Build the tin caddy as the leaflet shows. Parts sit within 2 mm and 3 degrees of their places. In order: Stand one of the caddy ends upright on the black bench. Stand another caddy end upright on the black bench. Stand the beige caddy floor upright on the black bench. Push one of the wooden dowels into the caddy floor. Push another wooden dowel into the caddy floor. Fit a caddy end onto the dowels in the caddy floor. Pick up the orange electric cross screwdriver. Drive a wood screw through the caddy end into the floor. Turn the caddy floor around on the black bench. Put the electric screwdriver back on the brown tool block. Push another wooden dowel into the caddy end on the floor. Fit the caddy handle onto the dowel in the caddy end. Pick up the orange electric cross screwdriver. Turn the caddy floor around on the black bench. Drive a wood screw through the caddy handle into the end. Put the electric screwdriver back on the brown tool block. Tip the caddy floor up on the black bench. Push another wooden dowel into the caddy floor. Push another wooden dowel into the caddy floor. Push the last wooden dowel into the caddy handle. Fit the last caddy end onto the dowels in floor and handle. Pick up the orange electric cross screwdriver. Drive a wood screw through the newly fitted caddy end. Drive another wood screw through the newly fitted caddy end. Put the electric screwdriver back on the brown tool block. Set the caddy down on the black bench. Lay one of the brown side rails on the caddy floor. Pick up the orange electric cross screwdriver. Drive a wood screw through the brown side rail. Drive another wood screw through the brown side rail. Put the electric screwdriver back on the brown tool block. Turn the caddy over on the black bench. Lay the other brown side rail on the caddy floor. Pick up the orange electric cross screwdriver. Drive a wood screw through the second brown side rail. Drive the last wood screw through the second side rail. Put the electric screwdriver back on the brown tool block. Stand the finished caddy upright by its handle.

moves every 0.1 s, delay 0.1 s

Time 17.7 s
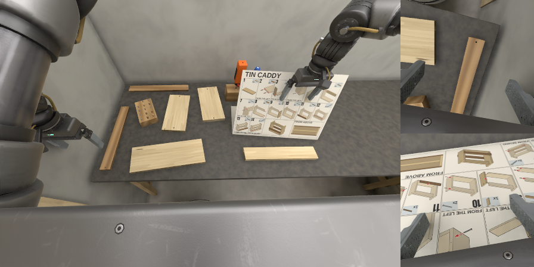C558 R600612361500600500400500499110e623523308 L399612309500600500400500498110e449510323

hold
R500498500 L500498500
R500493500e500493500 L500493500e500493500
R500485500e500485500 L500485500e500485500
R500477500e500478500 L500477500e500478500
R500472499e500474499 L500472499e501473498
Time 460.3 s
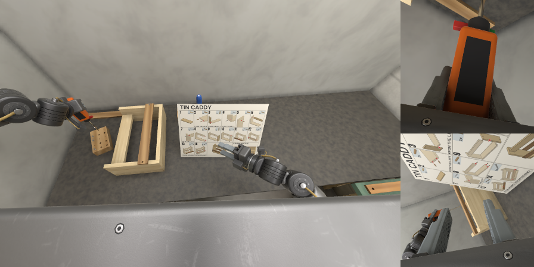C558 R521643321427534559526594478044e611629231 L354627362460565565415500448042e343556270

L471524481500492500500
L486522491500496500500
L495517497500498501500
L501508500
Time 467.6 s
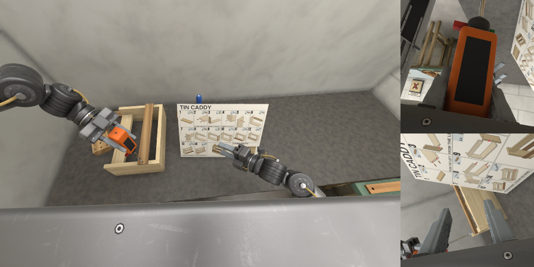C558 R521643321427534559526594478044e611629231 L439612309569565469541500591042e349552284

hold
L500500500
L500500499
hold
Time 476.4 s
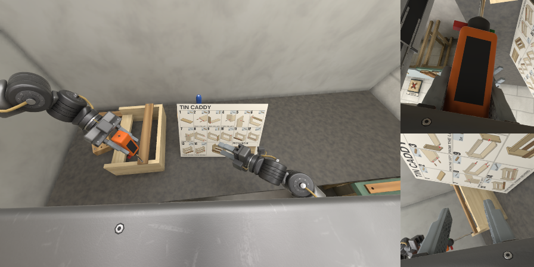C558 R520643321427534559526594478044e610629232 L438617310570565469540500592042e349555285

hold
L499510500
hold
L499510500
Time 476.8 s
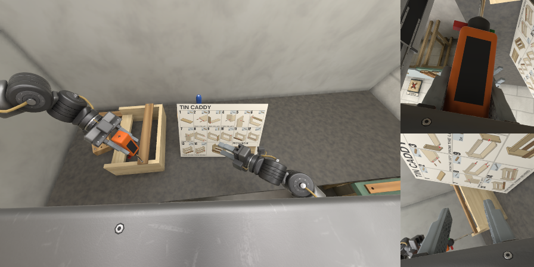C558 R520643321427534559526594478044e610629232 L438617310570565469540500592042e349555285

hold
L499510500
hold
L499510500
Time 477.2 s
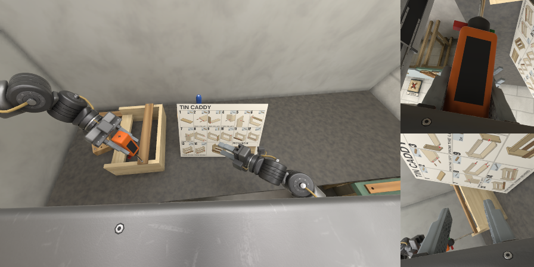C558 R520643321427534559526594478044e610629232 L438617310570564469540500592042e349555285

hold
L499510500
hold
hold
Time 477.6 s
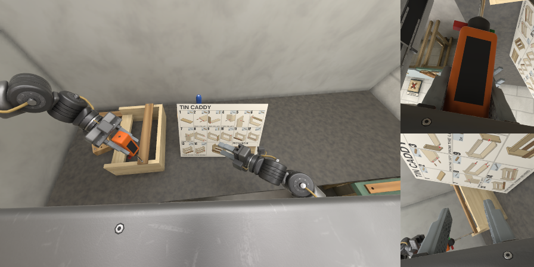C558 R520643321427534559526594478044e610629232 L438617310570564469540500592042e349555285

hold
hold
hold
hold
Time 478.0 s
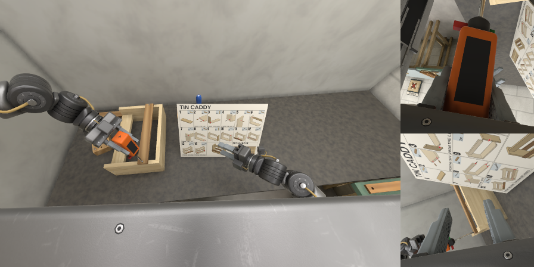C558 R520643321427534559526594478044e610629232 L438618310570564469540500592042e349555285

L500509500
hold
L499510500
hold
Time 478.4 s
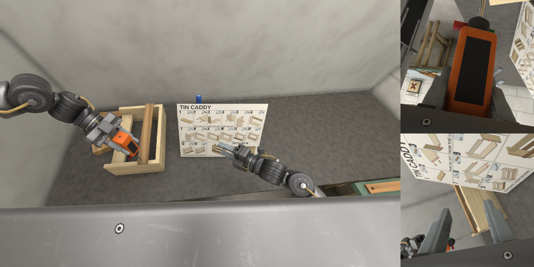C558 R520643321427534559526594478044e610629232 L438618310570565469540501592042e349555285

L499510500
hold
L499510500
hold
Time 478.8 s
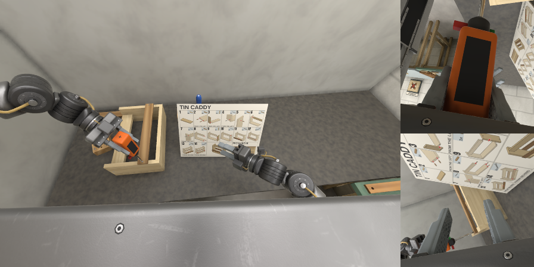C558 R520643321427534559526594478044e610629232 L438618310570565469540500592042e349555285

L499511500
hold
hold
L499511500
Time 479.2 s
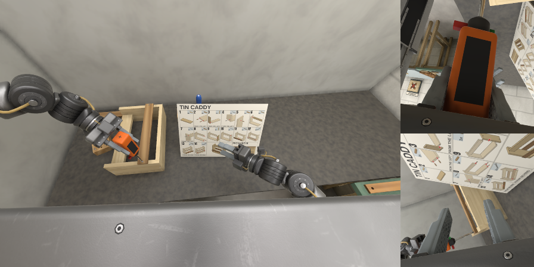C558 R520643321427534559526594478044e610629232 L438618310570565469540500592042e349555285

hold
L499511500
hold
L499511500
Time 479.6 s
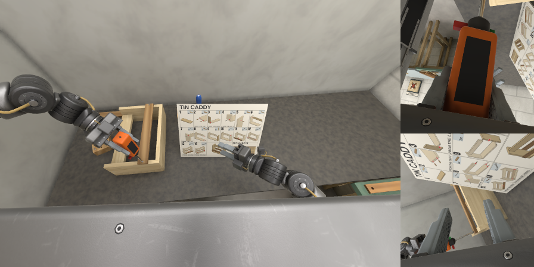C558 R520643321427534559526594478044e610629232 L438618310570564469540500592042e349555285

L499512500
hold
hold
hold
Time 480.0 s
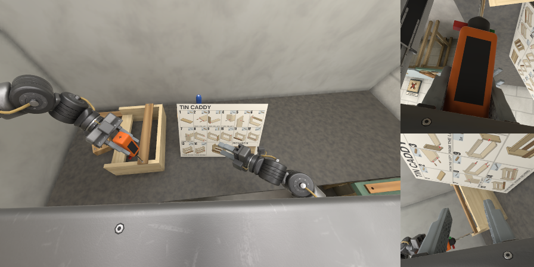C558 R520643321427534559526594478044e610629232 L438619310570564470539501592042e349556285

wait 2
L499512499
hold
Le502501504
L499513500
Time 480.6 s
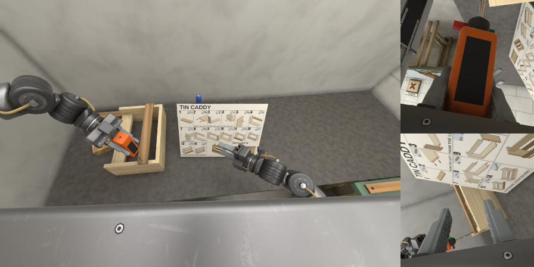C558 R520643321427534559526594478044e610629232 L438619310570565470539500592042e349555285

hold
hold
hold
L499508500
L499502500
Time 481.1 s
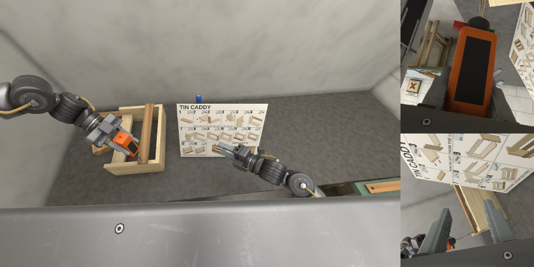C558 R520643321427534559526594478044e610629232 L438618310570565470539500592042e349555285

L500493500
L501481503500501501500
L507470513501497501500
L514466525501493500500
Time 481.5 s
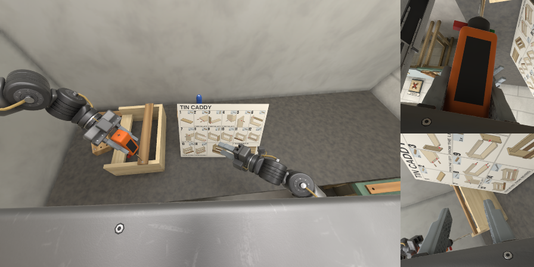C558 R521643321427534559526594478044e611629231 L440612312570565470539500592042e350552284

L522474540500490500500
L526484553500489500500e519495531
L529494561500488500500e524498537
L530498563500488499500e527501537
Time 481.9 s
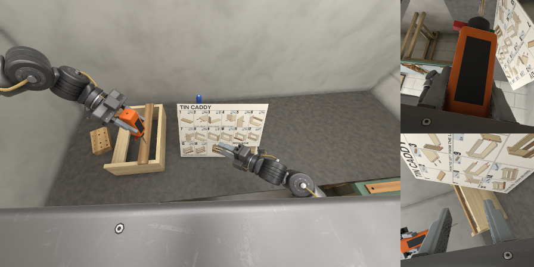C558 R521643321427534559526594478044e611629231 L450605331573565480526501597042e357550295

L530501562500487499500e529503535
L530501561501487500500
L530502560501488501500
L530502561501488500500
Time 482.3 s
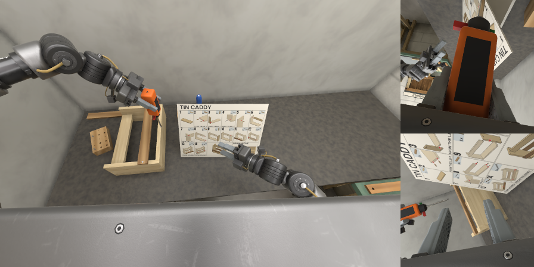C558 R521643321427534559526594478044e611629231 L462605355576565492510501600042e371551310

L530502562501487500500
L530503563501487500500
L529506562500488500500
L528512559500488500500
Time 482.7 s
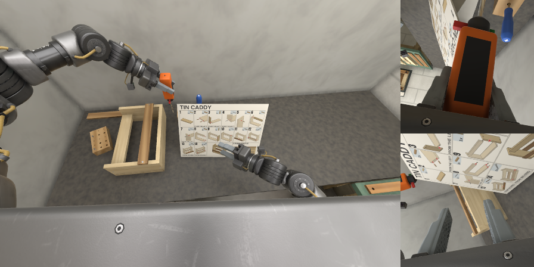C558 R521643321427534559526594478044e611629231 L474606379576565505493501600042e388553321

L524524552501487500500
L520536543501487501500
L511544529501490501500
L505544515501493500500
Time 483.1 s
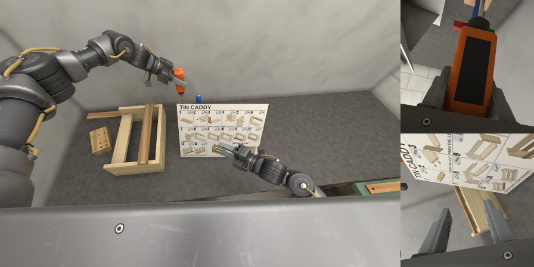C558 R520643321427534559526594478044e611629231 L483619397574565516478500598042e405560327

L500535505
L499524501
L498511500
L500504499
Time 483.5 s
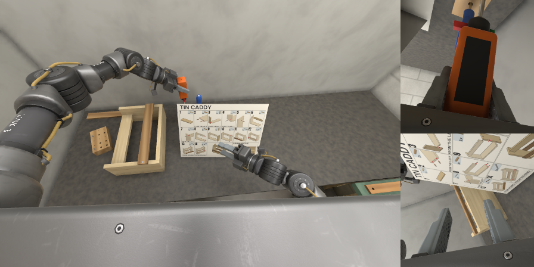C558 R521643321427534559526594478044e611629231 L483629398574565519475500597042e408567327

hold
hold
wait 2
L500502500
L500505500
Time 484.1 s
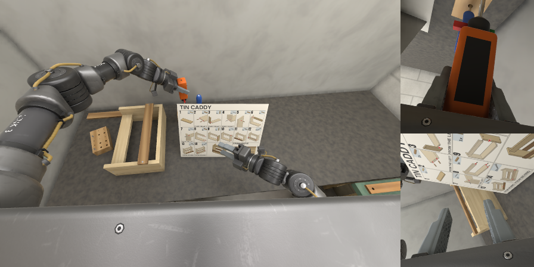C558 R521643321427534559526594478044e611629231 L483630398574565519475500597042e408567327

L500509499499500500500
L500512499
L500515499
L499515500
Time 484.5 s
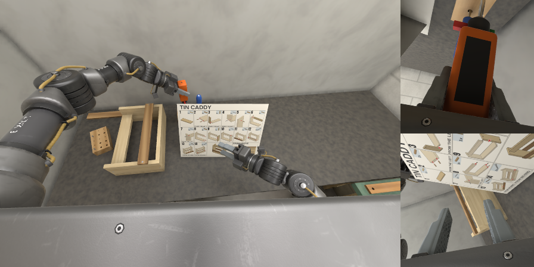C558 R521643321427534559526594478044e611629231 L484635398574565519475501597042e411570327

L499512500
L500509500
L500504499500500501500
hold
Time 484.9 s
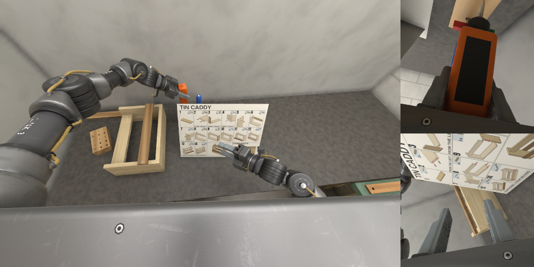C558 R521643321427534559526594478044e611629231 L484639398574565519475500597042e412572327

hold
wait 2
L500505500
L500513500
L500521499
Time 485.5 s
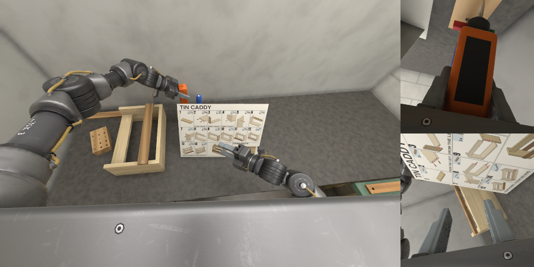C558 R521643321427534559526594478044e611629231 L484640398574565519475500597042e414574327

L499523499
L499520499
L499512500
hold
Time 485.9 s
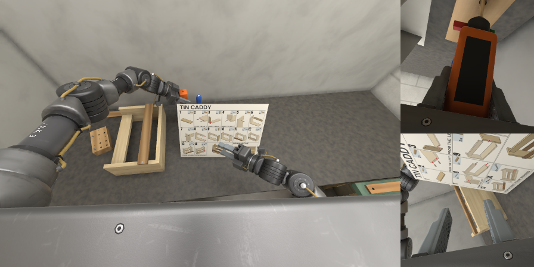C558 R521643321427534559526594478044e611629231 L483649398574565519475500597042e418578326

L500501499
hold
hold
hold
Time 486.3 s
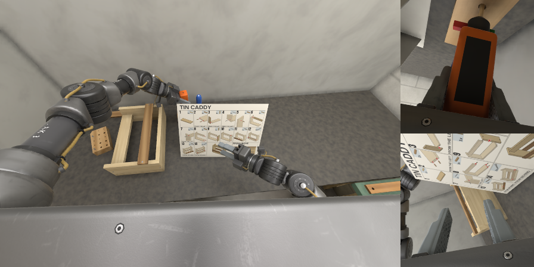C558 R520643321427534559526594478044e611629231 L484649398574565519475500597042e418578326

L499501500499500500524
hold
hold
hold
